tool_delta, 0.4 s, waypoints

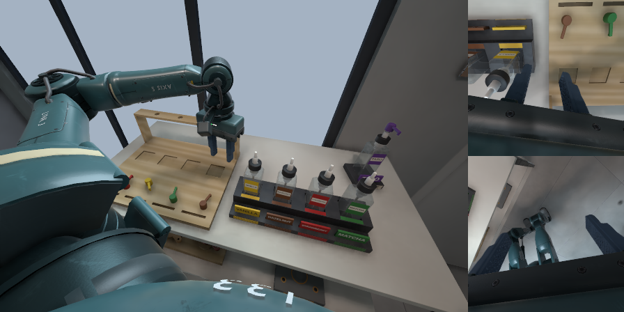R 468 186 -69, 0 100 0, 51 0 -86, 110. L -34 324 389, 0 100 1, -87 0 50, 42. Base. Head 39 40. Camera 1337, 0 65 76, 100 0 0

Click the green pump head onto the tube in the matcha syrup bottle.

R500500500 L571602584500501458500 B500500500
